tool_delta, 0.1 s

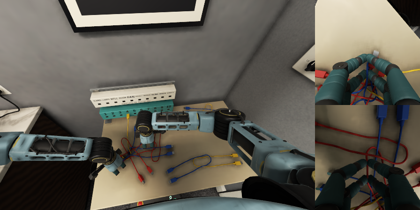R -50 629 250, 0 100 0, 15 0 -99, 0, tips 19 -8 131, 19 7 131, -19 5 131, -19 -5 131. L -194 632 136, -1 100 -1, -76 0 65, 0, tips 19 3 132, 19 -6 132, -19 -5 132, -19 4 132. Base. Camera 1450, 0 77 63, 100 0 0

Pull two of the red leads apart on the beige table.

R507500498500500500501t500528481i500461469m500462469r500538469 L503503500500500504500t500471480i500540467m500539468r500460467 B500500500
